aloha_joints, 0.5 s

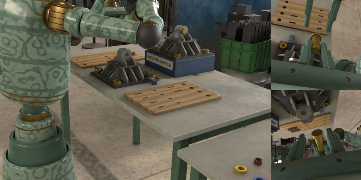R joints 86 52 -69 117 130 -73 -9, 439 -85 1068, 0 72 -69, -100 1 1, 48. L joints 55 11 -27 113 118 -120 21, 438 -15 1081, -2 -78 -62, -100 2 1, 19. Torso joints 304. Base. Camera -367 -1424 1376, 50 79 -35, 85 -53 2
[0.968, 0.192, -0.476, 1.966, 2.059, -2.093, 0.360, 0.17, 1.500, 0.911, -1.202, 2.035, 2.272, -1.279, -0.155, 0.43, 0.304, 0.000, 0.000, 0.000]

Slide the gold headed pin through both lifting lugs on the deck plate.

[0.969, 0.193, -0.476, 1.968, 2.059, -2.093, 0.363, 0.00, 1.479, 0.860, -1.223, 2.040, 2.192, -1.238, -0.123, 0.34, 0.304, 0.000, 0.000, 0.000]
